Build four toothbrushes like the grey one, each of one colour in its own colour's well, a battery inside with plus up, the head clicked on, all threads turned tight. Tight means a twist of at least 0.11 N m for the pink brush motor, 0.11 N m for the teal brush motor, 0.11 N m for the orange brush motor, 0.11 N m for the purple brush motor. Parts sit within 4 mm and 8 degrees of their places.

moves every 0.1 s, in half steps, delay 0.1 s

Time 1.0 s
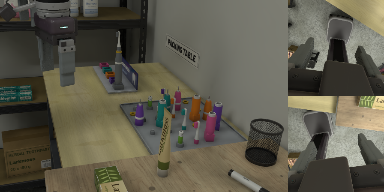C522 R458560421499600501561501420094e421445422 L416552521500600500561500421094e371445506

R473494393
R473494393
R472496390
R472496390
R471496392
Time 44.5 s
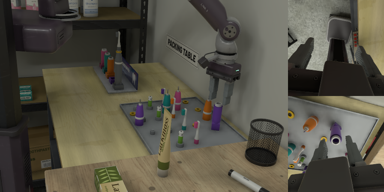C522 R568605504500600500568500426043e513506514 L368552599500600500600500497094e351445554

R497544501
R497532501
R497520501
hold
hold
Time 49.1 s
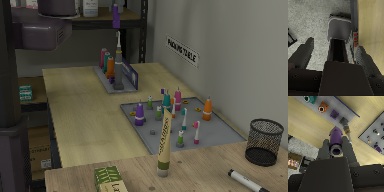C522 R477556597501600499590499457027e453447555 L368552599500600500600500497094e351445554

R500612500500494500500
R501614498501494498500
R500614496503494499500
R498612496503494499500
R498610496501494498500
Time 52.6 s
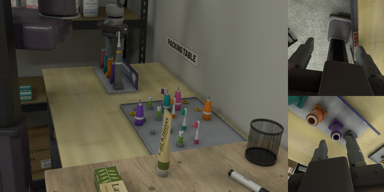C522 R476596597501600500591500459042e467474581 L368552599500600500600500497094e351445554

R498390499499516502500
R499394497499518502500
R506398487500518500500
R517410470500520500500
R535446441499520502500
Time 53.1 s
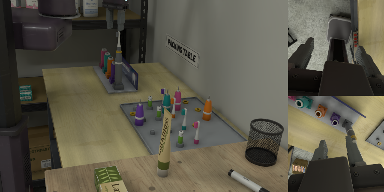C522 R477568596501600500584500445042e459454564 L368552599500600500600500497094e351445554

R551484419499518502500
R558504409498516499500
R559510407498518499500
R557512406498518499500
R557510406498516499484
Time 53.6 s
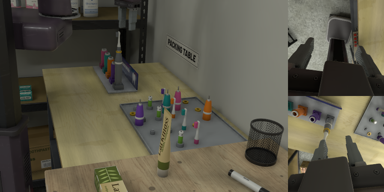C522 R489565577500600501574501433042e462449551 L368552599500600500600500497094e351445554

R555510405498516499500
R555510405497516498500
R558510404497516498500
R557514406497518498500
R550530413498520499500
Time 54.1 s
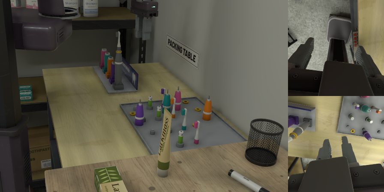C522 R506568550499600501562501422026e472451540 L368552599500600500600500497094e351445554

R544548426498520499500
R527576453497518498500
R509598478497518498500
R500606493499516497500
R498606499499516497500
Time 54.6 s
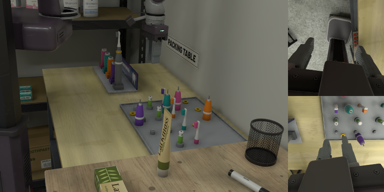C522 R513584538499600500549501413026e488462534 L368552599500600500600500497094e351445554

R497604498499516497500
R497600498498516499500
R497580498498512499500
R496554500499508497500
R497528501
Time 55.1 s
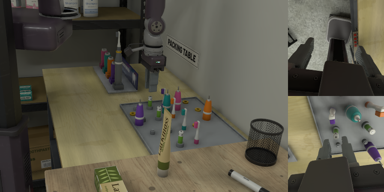C522 R514612538499600500537500407026e503484536 L368552599500600500600500497094e351445554

hold
hold
R498498499500500500500
hold
R498500499
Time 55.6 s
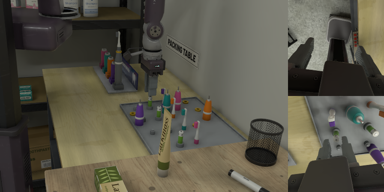C522 R513614538500600500536500407026e505488536 L368552599500600500600500497094e351445554

R499512497
R501522498e500524500 Le500498500
R500522500e498524499
R497516501e497518501 Le499500497
R498508499
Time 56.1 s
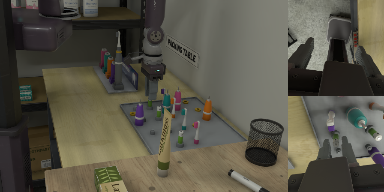C522 R514618538500600500536500407026e505492536 L368552599500600500600500497094e351445554

hold
R498498499
R498498499500500500473
hold
hold
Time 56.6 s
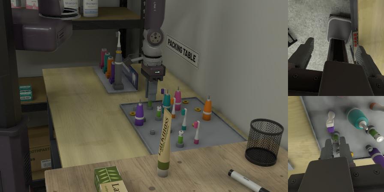C522 R514619538500600500536500407013e505493536 L368552599500600500600500497094e351445554

hold
R497494501
R498478499
R498456499
R498430499
R497408501
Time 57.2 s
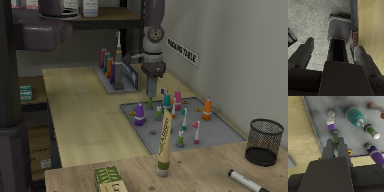C522 R514616538500600500536500407012e503489536 L368552599500600500600500497094e351445554

R497396501
R492394505
R473410521
R448434541
R428466558
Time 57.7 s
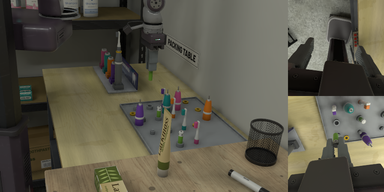C522 R511590539501600500535499407012e489467536 L368552599500600500600500497094e351445554

R417490568
R413500570
R413502570
R412502572
R414502576
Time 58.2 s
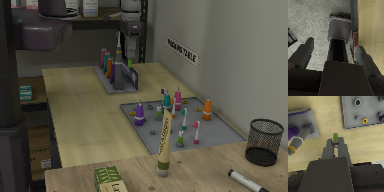C522 R493586554501600499535499407012e476461549 L368552599500600500600500497094e351445554

R421504580
R427504586
R432504592
R441504597503500502500
R450502601
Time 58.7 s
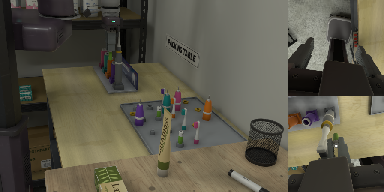C522 R474586575501600499536498407012e462462564 L368552599500600500600500497094e351445554

R460502605
R470502607
R479502608
R485502609
R488502608
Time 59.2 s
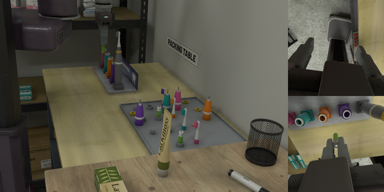C522 R463587606501600499535499406012e454467578 L368552599500600500600500497094e351445554

R488502608502502501500
R488504608
R489504607502500501500
R491506601
R493516574
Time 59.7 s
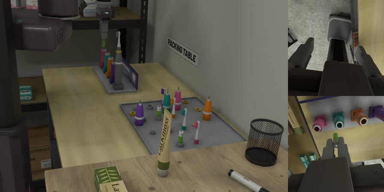C522 R461588632500600499535499406012e451479591 L368552599500600500600500497094e351445554

R495524542
R497516517
hold
hold
hold
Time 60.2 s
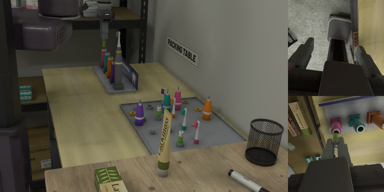C522 R460592646500600499535499406012e451487597 L368552599500600500600500497094e351445554

R499506497
R501514498
R501510498
R499502497
hold
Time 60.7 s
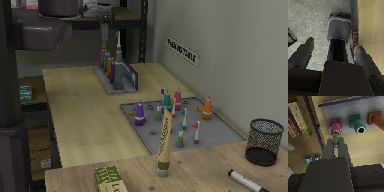C522 R460594646500600499535499406012e451489597 L368552599500600500600500497094e351445554

hold
R499500497
R501502498
R501504498
R499504497
R499502497
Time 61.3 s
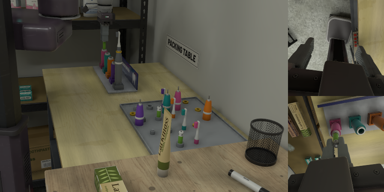C522 R460595646500600499535499406012e451489597 L368552599500600500600500497094e351445554

hold
hold
R498512499
R498526499
R499534497
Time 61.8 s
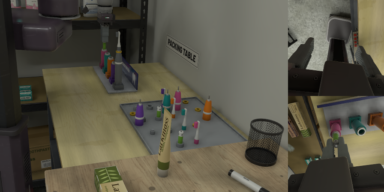C522 R460597646500600499535499406012e451490598 L368552599500600500600500497094e351445554

R499534497
R499526497
R499514497502500501515
R498506496
hold
